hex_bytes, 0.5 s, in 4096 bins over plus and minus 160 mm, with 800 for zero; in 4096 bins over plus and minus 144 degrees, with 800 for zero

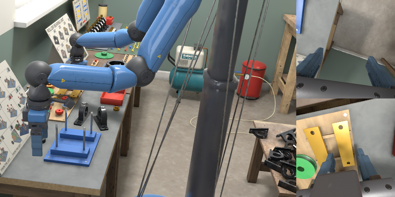R -290 772 1819, 0 100 0, 100 0 -8, 51. L -269 639 1024, 0 100 0, 9 0 -100, 94. Base. Camera 832, 4 41 91, 100 -9 0

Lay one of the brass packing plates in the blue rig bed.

7F77F89BF800800800758800800800800800800000800800800
